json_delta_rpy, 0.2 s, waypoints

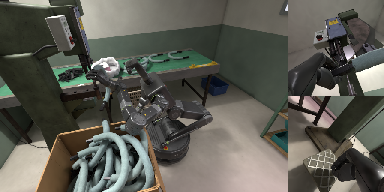R 504 -126 167, 16 7 -98, 90 40 17, 0, tips 15 41 124, 21 51 126, 4 50 125, -13 51 122, -28 53 110. L 596 79 1104, 92 -39 -5, -11 -15 -98, 14, tips 15 -31 124, 20 -59 125, 4 -61 125, -13 -64 121, -28 -58 109. Base. Camera 403 978 1494, -15 -81 -57, -97 22 -7

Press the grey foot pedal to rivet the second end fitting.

{"right": {"position": {"x": 0.0, "y": 0.0, "z": 0.2}, "thumb": {"thumb_x": 0.2, "thumb_y": 3.0, "thumb_z": -1.0}, "index": {"index_x": -0.7, "index_y": -3.3, "index_z": -1.2}, "middle": {"middle_x": 0.4, "middle_y": -0.7, "middle_z": 0.4}, "ring": {"ring_x": 0.0, "ring_y": 0.8, "ring_z": -0.1}, "little": {"little_x": 0.1, "little_y": 0.3, "little_z": 0.0}}, "left": {"position": {"x": 0.0, "y": -0.1, "z": 1.2}, "rotation": {"roll": -0.5, "pitch": 0.2, "yaw": 0.0}, "grip": 0.00, "thumb": {"thumb_x": 10.0, "thumb_y": -45.6, "thumb_z": -26.0}, "index": {"index_x": 0.2, "index_y": 17.0, "index_z": -6.9}, "middle": {"middle_x": 1.0, "middle_y": 15.8, "middle_z": -7.4}, "ring": {"ring_x": 0.5, "ring_y": 6.2, "ring_z": -2.0}, "little": {"little_x": 0.1, "little_y": 0.1, "little_z": 0.0}}}
